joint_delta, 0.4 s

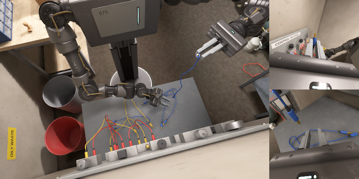R joints 39 3 -99 80 9 -27 49, 436 195 78, 43 75 -50, 87 -50 0, 24. L joints 61 78 -36 134 -21 19 104, 432 213 648, 35 -94 -4, -94 -35 1, 10. Torso joints 915. Base. Camera 649 -33 1078, -33 4 -94, 22 97 -4

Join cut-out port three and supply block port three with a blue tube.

R500500500502499498500480 L616465509468428520575490 B500500500
